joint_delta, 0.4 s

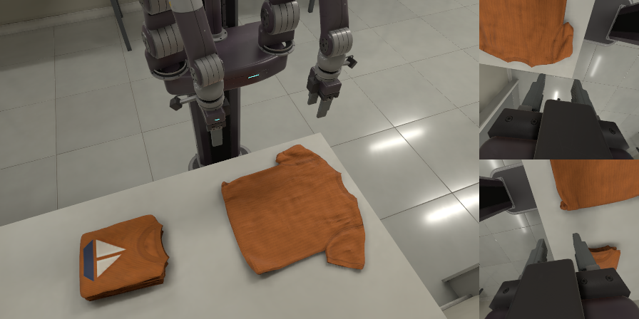R joints -12 17 1 131 0 31 -78, 352 -122 1066, 1 0 -100, 100 -1 1, 49. L joints 3 9 13 126 -1 32 -92, 349 208 1064, 0 0 -100, -100 -1 0, 50. Torso joints 785. Base. Camera 907 -239 1732, -55 19 -82, 33 94 0

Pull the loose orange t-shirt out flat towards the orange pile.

R499500500499500501501500 L501500500500500500499500 B529445596
